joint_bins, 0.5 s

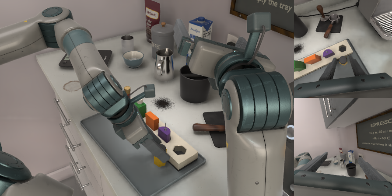R joints 40 53 25 125 -86 77 22, 527 -365 387, 76 65 -7, 61 -74 -29, 128. L joints 99 -14 -93 104 -115 81 89, 469 -285 55, 44 -28 -85, -54 -84 0, 52. Torso joints 640. Camera 17 -610 619, 63 52 -58, 62 -78 -1

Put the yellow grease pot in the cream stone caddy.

128 128 128 128 128 128 128 255 128 128 128 128 128 128 128 25 128
